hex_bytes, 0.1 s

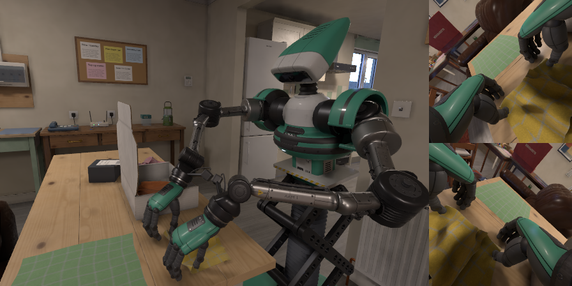R -128 389 600, 3 100 -7, -76 -2 -65, 28, tips 15 26 124, 21 68 125, 4 69 125, -12 69 122, -28 71 109. L -51 390 477, -3 100 7, 97 1 26, 27, tips 15 -26 124, 21 -68 125, 4 -68 125, -12 -69 122, -28 -71 109. Base. Camera 1205, 1 21 98, 100 -3 0

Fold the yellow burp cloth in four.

8017FF7F9800800800C9A7FA8287FD8007EC8008007E78008007E08008007E0800800800800800800800CAA8007DB7FE80081A8008008218008008268007FF820800800800800
